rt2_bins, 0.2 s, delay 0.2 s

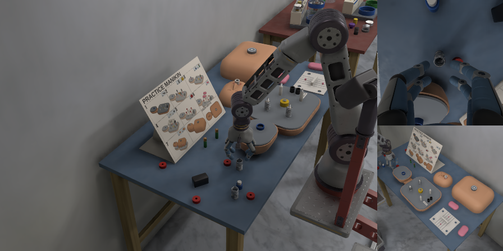R 667 115 64, 5 -9 -99, 92 39 1, 39, tips 18 -27 147, 18 28 147, -18 28 146, -18 -27 147. Base. Camera 129 1196 1108, 47 -65 -60, -83 -55 -5

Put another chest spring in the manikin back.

0 128 128 126 128 128 128 176 128 128 128 128 128 128 128 128 128 128 128 128 128 128 128
